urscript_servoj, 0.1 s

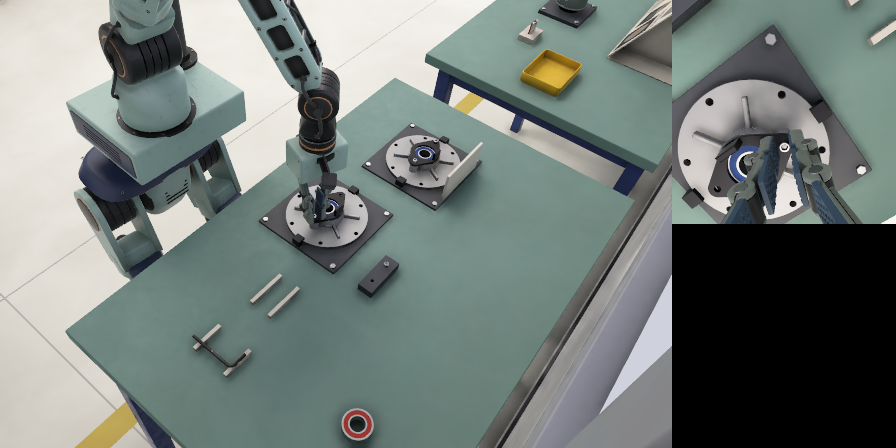R joints 6 24 27 134 -24 26 -122, 354 102 922, 0 0 -100, -31 -95 0, 13. Torso joints 410. Camera 837 -452 1769, -39 51 -77, 75 66 5
servoj([0.1133, 0.4173, 0.4633, 2.3385, -0.4195, 0.4617, -2.1271])
rq_move(230)
set_torso([0.410])

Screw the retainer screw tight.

servoj([0.1211, 0.4206, 0.4713, 2.3361, -0.4258, 0.4644, -2.1559])
rq_move(253)
